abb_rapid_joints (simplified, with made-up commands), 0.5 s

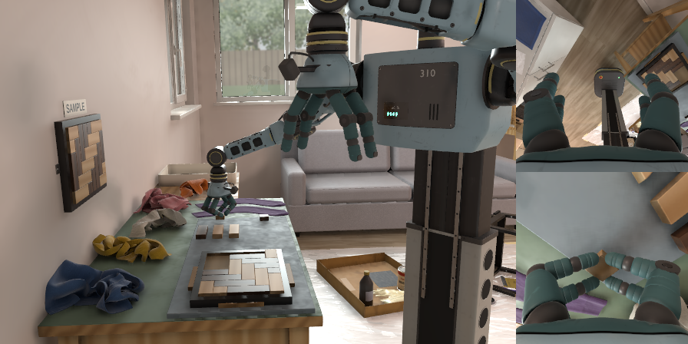R joints -38 55 35 61 70 -70 -52, 175 -696 25, 0 0 -100, 100 9 0, 6, tips 19 -11 109, 19 11 109, -19 12 109, -19 -11 109. L joints 104 20 -87 64 -82 102 -45, 560 108 396, 0 0 -100, 0 -100 0, 112, tips 19 66 131, 19 -66 131, -19 -66 131, -19 66 131. Torso joints 817. Camera 1074 537 491, -65 -74 -20, -75 66 -2
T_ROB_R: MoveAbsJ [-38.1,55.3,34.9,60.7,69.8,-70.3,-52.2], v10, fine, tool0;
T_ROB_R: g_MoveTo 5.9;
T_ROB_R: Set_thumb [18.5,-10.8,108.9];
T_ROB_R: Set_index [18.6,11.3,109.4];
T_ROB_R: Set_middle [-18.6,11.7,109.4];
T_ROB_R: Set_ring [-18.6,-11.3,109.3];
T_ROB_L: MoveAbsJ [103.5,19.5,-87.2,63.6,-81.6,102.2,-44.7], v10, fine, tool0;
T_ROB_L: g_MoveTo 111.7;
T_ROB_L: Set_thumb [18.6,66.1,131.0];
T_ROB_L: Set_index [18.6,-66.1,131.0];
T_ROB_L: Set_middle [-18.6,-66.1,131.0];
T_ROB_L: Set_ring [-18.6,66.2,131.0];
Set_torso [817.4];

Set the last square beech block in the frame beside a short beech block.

T_ROB_R: MoveAbsJ [-48.8,51.8,43.4,80.3,67.5,-75.1,-40.1], v200, fine, tool0;
T_ROB_R: g_MoveTo 0.0;
T_ROB_R: Set_thumb [18.6,-4.1,103.4];
T_ROB_R: Set_index [18.6,0.6,100.6];
T_ROB_R: Set_middle [-18.6,1.0,100.8];
T_ROB_R: Set_ring [-18.6,-0.7,101.0];
T_ROB_L: MoveAbsJ [103.4,19.6,-87.2,63.6,-81.7,102.1,-44.7], v10, fine, tool0;
